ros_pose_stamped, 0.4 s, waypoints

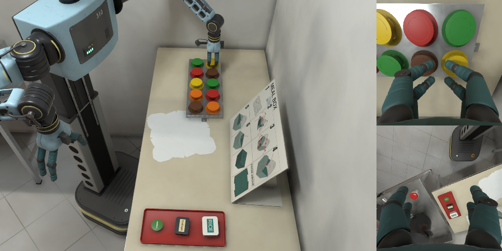R 269 -392 373, 0 0 -100, 0 100 0, 112, tips 19 -66 131, 19 66 131, -19 66 131, -19 -66 131. L 352 532 76, 0 0 -100, -40 92 0, 18, tips 19 17 130, 19 -17 131, -19 -16 131, -19 18 130. Base. Camera 814 -712 1134, -28 58 -76, 90 44 0
right_pose: {position: {x: 0.2690, y: -0.3920, z: 0.3734}, orientation: {x: 0.000, y: -1.000, z: 0.001, w: 0.001}}
right_gripper: {position: 0.1117}
right_thumb: {thumb_x: 0.0186, thumb_y: -0.0659, thumb_z: 0.1311}
right_index: {index_x: 0.0186, index_y: 0.0657, index_z: 0.1312}
right_middle: {middle_x: -0.0186, middle_y: 0.0657, middle_z: 0.1312}
right_ring: {ring_x: -0.0186, ring_y: -0.0657, ring_z: 0.1312}
left_pose: {position: {x: 0.3523, y: 0.5321, z: 0.0757}, orientation: {x: -0.203, y: 0.979, z: 0.000, w: 0.001}}
left_gripper: {position: 0.0177}
left_thumb: {thumb_x: 0.0192, thumb_y: 0.0173, thumb_z: 0.1303}
left_index: {index_x: 0.0186, index_y: -0.0166, index_z: 0.1307}
left_middle: {middle_x: -0.0186, middle_y: -0.0163, middle_z: 0.1310}
left_ring: {ring_x: -0.0186, ring_y: 0.0182, ring_z: 0.1304}
base: {forward: 0.0000, left: 0.0000, turn_left: 0.000}

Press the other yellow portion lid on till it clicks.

right_pose: {position: {x: 0.2692, y: -0.3917, z: 0.3731}, orientation: {x: 0.000, y: -1.000, z: 0.001, w: 0.001}}
left_pose: {position: {x: 0.3369, y: 0.5676, z: 0.0549}, orientation: {x: -0.203, y: 0.979, z: 0.001, w: 0.000}}
left_gripper: {position: 0.0169}
left_thumb: {thumb_x: 0.0189, thumb_y: 0.0163, thumb_z: 0.1309}
left_index: {index_x: 0.0186, index_y: -0.0159, index_z: 0.1311}
left_middle: {middle_x: -0.0186, middle_y: -0.0173, middle_z: 0.1310}
left_ring: {ring_x: -0.0186, ring_y: 0.0169, ring_z: 0.1305}
base: {forward: -0.0002, left: 0.0000, turn_left: 0.000}
